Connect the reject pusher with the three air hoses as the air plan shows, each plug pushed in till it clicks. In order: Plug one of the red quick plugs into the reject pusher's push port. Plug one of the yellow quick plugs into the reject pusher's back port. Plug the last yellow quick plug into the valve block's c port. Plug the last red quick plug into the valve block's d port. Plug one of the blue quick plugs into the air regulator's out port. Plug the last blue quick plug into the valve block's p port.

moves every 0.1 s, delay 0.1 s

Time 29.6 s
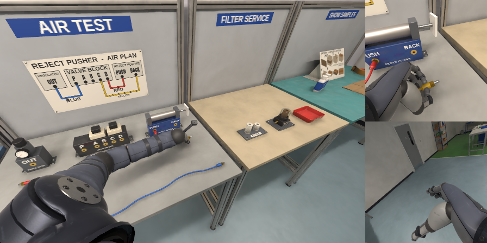C539 R632531236561557555567500426096t515488623i521606624m504606625r487607622l472604602e591505149 L506655404545586523549498413002t518466606i519442608m507456563r490459557l479460552e431607325 E537538

L497482502496482492500r499499499l500499499
L497484502495481492500
L495487504495480492500
L493491506495480492500t501491495i502510495r500498499l500499500
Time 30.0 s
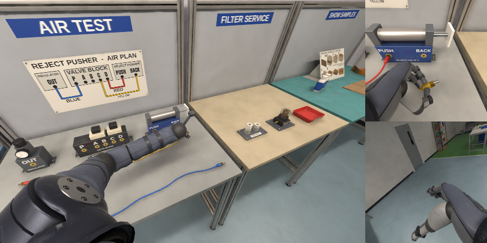C539 R632531236560557555567500426096t515488623i521606624m504606625r487607622l472604602e591505149 L505647405549582531568486428002t518466606i519442608m507455563r490458556l478459551e433608324 E537538

L492497507495480492500t501493496i501508496
L492502507495479492500e515503503
L493504507495479492500
L495506507494480493500
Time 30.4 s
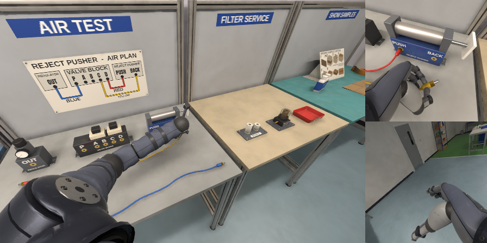C539 R632531236560557555567500426096t515488623i521606624m504606625r487607622l472604602e591505149 L502645408548578540584472454002t518466606i518442608m507455563r490457556l478458551e439610325 E537538

L497507505494480493500
L498507505495480492500
L498508505495480492500
L498507505495480492500
